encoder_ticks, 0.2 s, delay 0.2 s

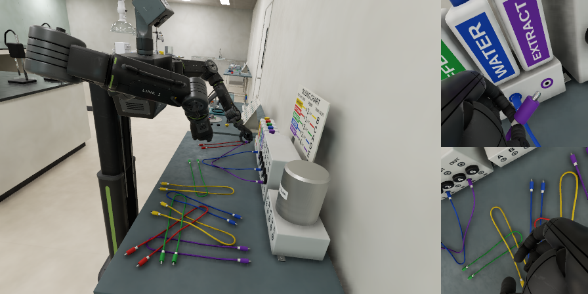R joints 26 110 -33 129 139 -57 73, 328 -252 364, -24 92 -32, 43 -19 -88, 11, tips 14 23 91, 15 56 92, 5 37 62, -8 34 55, -18 33 50. L joints 95 55 -142 94 10 -13 122, 535 298 91, 2 -31 -95, -100 -7 0, 0, tips 15 -30 90, 16 -44 92, 6 -38 53, -9 -36 47, -18 -35 43. Torso joints 872. Base. Camera 405 -978 628, -1 91 -41, 99 6 9
2347,3303,1669,3515,3628,1395,2884,11,14,23,91,15,56,92,5,37,62,-8,34,55,-18,33,50,3125,2677,431,3119,2167,1900,3439,0,15,-30,90,16,-44,92,6,-38,53,-9,-36,47,-18,-35,43,872,0,0,2048

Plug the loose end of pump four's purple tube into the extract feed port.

2346,3302,1665,3516,3626,1399,2882,11,15,23,90,15,55,92,5,37,62,-9,34,55,-18,33,51,3105,2686,467,3186,2224,1765,3457,0,15,-37,87,17,-37,88,6,-37,53,-9,-35,47,-18,-34,43,874,0,0,2048
